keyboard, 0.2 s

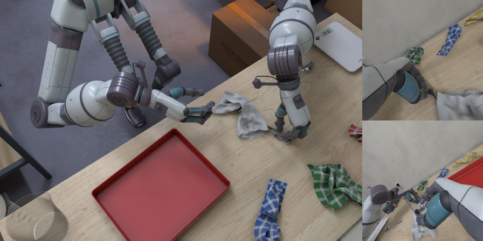R 70 819 549, 84 32 44, 46 0 -89, 34, tips 21 31 153, 30 85 154, 5 86 155. L 339 920 491, -4 100 -4, -59 1 81, 8, tips 21 -43 153, 29 -69 153, 6 -74 154. Base. Camera 1790, 0 87 50, 100 0 0

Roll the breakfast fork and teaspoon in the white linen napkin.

R> d7 r7 w1 e5 z6 L> z2
